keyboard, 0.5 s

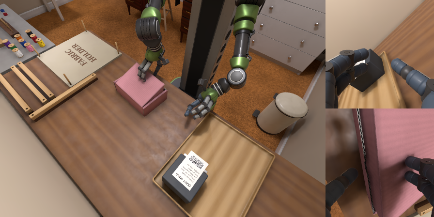R -57 594 563, -24 94 -24, -65 -34 -67, 65, tips 0 -40 145, 12 43 145, -12 43 145. L 120 576 342, -70 6 -72, -43 76 48, 32, tips 0 25 145, 12 -24 146, -12 -24 146. Base. Camera 690, 1 84 54, 100 -1 0

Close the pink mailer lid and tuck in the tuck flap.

R> d4 f28 w4 i2 l3 x3 index 0 -2 1 middle 0 -3 1 L> d27 f10 s63 k13 q1 l16
